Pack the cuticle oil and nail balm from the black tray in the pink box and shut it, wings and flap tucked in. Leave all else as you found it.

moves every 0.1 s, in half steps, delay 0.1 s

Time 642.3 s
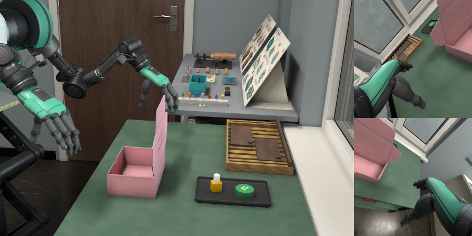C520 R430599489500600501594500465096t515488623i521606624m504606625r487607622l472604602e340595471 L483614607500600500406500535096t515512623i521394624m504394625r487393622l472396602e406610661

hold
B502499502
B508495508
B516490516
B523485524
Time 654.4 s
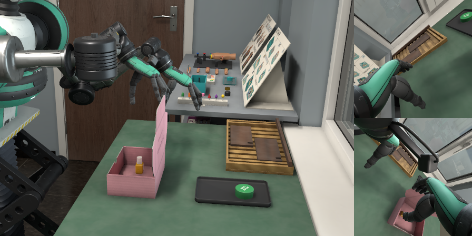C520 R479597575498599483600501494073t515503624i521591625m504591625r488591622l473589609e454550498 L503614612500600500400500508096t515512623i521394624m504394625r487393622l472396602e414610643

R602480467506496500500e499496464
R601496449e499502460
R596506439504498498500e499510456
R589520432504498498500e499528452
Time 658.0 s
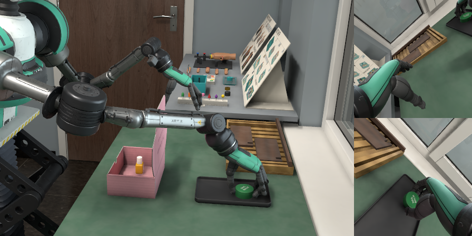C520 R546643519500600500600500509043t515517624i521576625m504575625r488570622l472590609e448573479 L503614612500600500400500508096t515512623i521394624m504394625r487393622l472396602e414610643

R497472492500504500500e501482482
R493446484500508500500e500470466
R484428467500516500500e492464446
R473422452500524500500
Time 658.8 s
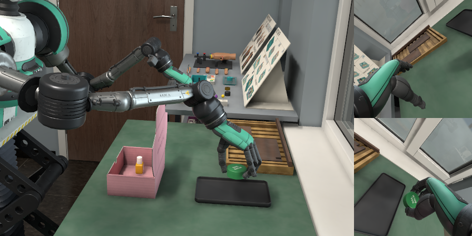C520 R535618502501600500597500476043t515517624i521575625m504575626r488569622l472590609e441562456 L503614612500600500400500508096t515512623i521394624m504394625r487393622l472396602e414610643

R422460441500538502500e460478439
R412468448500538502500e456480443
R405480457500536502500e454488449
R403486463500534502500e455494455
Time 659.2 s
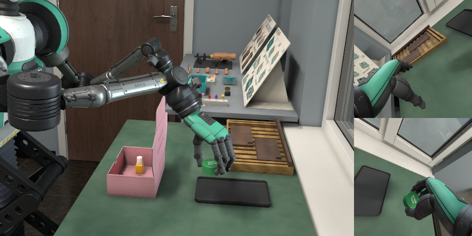C520 R519611492501600501588499453043t515517624i521575625m504575626r488569622l472590609e434559446 L503614612500600500400500508096t515512623i521394624m504394625r487393622l472396602e414610643

R398496471498532502500e457498461
R396500481498530502500e460500467
R396506497500528504500e468502476
R397510513500526504500e479506485
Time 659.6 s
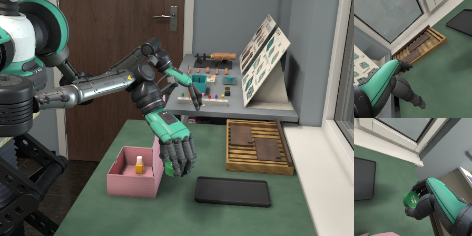C520 R497610486502600500575499434043t515517624i521575625m504575626r488569622l472590609e424558437 L503614612500600500400500508096t515512623i521394624m504394625r487393622l472396602e414610643

R402516533498520504500e496512498
R411518550498516502500e513516509
R425522567500510502500e532522528
R438524583e551512543
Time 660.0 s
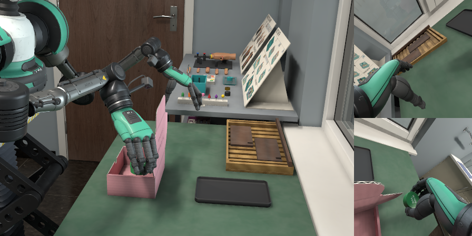C520 R477613494501600500565499424043t515517624i521575625m504575626r488569622l472590609e422560436 L503614612500600500400500508096t515512623i521394624m504394625r487393622l472396602e414610643

R456526593500494502500e566494558
R473526600500488502500e573478571
R491524601500482502500e572464579
R503522602500476502500e566454588
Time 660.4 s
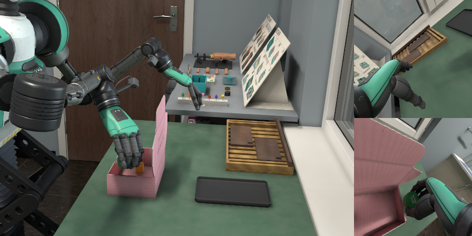C520 R469619515500600500569500428043t515517624i521575625m504575626r488569622l472590609e435560448 L503614612500600500400500508096t515512623i521394624m504394625r487393622l472396602e414610643

R511524599500474502500e556466588
R516520591500474500500e539490577
R512512555500484500500e521502545
R503504520502494500500
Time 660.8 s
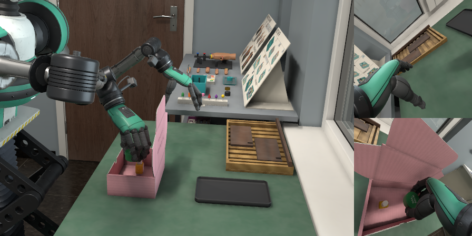C520 R471624536500600499581500442043t515517624i521575625m504575626r488569622l472590609e448554468 L503614612500600500400500508096t515512623i521394624m504394625r487393622l472396602e414610643

hold
hold
hold
R500498500
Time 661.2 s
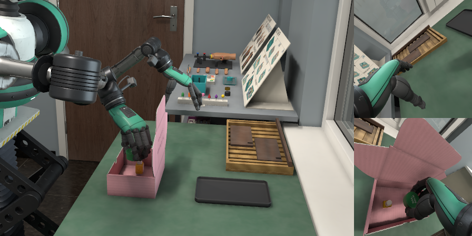C520 R471624536500600500582500442043t515517624i521575625m504575626r488569622l472590609e448554468 L503614611500600500400500508096t515512623i521394624m504394625r487393622l472396602e414610643

hold
hold
R500498498
hold
R500498500
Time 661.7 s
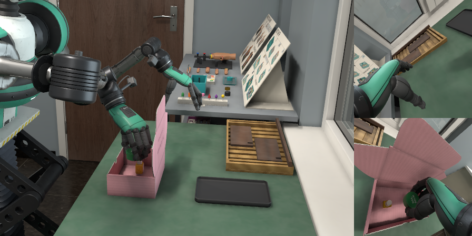C520 R471624536500600500582500442043t515517624i521575625m504575626r488569622l472590609e448554468 L503614612500600500400500508096t515512623i521394624m504394625r487393622l472396602e414610643

hold
R500512502
R498536502
R498552500
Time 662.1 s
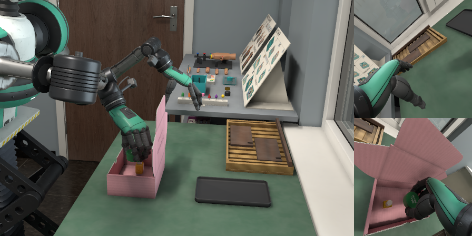C520 R471628536500600500582500442043t515517624i521575625m504575626r488569622l472590609e448556468 L503614612500600500400500508096t515512623i521394624m504394625r487393622l472396602e414610643

R500558500
R500554500e501522510
R498546500e501516510
R500532500
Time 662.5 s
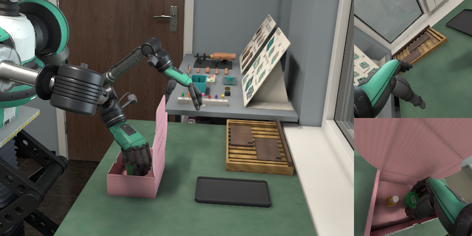C520 R471638536500600500582500442043t515517624i521575625m504575626r488569622l472590609e448560470 L503614612500600500400500508096t515512623i521394624m504394625r487393622l472396602e414610643

R498522498
R500510498
R500504500
hold
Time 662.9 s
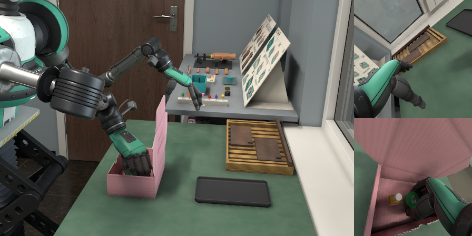C520 R471643536500600500582500442043t515517624i521575625m504575626r488569622l472590609e448563471 L503614612500600500400500508096t515512623i521394624m504394625r487393622l472396602e414610643

hold
hold
R500498500t501507499i500496499m500497499 L517490479480488507500
R500496500t500501500i500499500m500499500 L533478456461474513500
R500496498t500499500i500501500m500501500r500501500l500501500 L538474445455470515500
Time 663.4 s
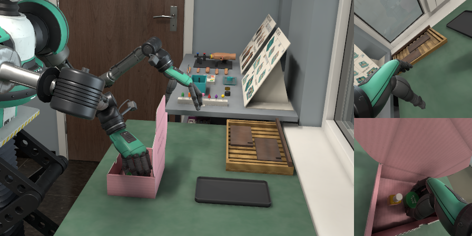C520 R471642536500600500582500442043t515517624i521575625m504575626r488569622l472590609e448563471 L504614610498600494400498504096t515512623i521394624m504394625r487393622l472396602e416610641

R500492498t500499500i500502500m500502500r500502500l500502499 L538476447455470515500
R500476500t500498500i500502500m500503500r500503500l500503499 L537476449455470515500
R500458500t500498500i500503500m500503500r500504500l500504499 L534478447455470515500
R500442500t500496500i500505500m500506500r500510500l499506498 L534478447455470515500
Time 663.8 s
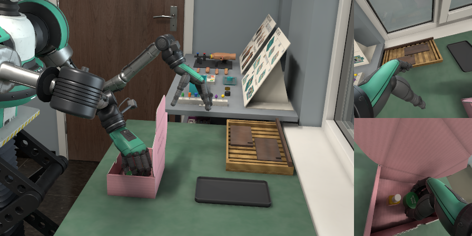C520 R471640536500600500582500442048t515515624i521578625m504577626r488571622l473590609e448562470 L513608597492591460403484484096t515512623i521394624m504394625r487393622l472396602e427611628

R496430498r500511500l500503499e499462488 L536478447455468515500e525496456
R491418487504500500500l500501500e492454470 L534480445455468515500e518494475
R486412469508502499500l500498501e478456447 L534480445455470515500e513492491
R485414453512504499500l500497501e461460427 L532480446455470515500e510492497
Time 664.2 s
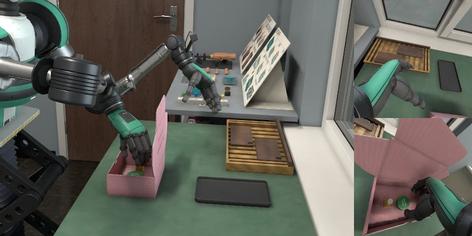C520 R470625535500600502582501442056t515511624i521582625m504583626r488582622l472594607e447554466 L521603584495571430411465471096t515512623i521394624m504394625r487393622l472396602e432610619

R486418441516504499500l500497501e446464412 L532480446455468515500e508494495
R493422434520504499500l500497501e429470405 L532482446455468515500e504498498
R505424433522506498500l500497501 L530482448459472513500e504500494
R523428432528508498500l500498500 L518488469474482508500e501500492
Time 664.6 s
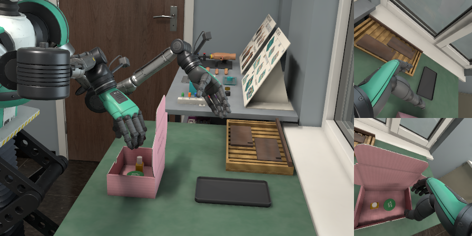C520 R468607523502599513580506440057t515511624i521582625m504583626r488583622l472591609e436546448 L528598571507543410424444467096t515512623i521394624m504394625r487393622l472396602e434608618

R539438433534510498500l500496500 L505496490490492503500
R558456434540512497500 L500498500498498500500
R572474437546514497500
R584490444550514495500
